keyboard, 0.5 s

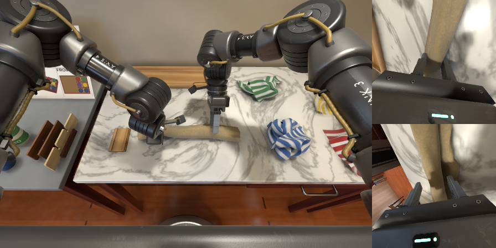R 105 521 363, -1 84 -54, 0 54 84, 64. L -97 540 355, 1 89 45, -1 45 -89, 35. Base. Head 0 54. Camera 1390, 0 81 58, 100 0 0

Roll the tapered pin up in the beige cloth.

R> r4 s5 i18 l1 L> x3
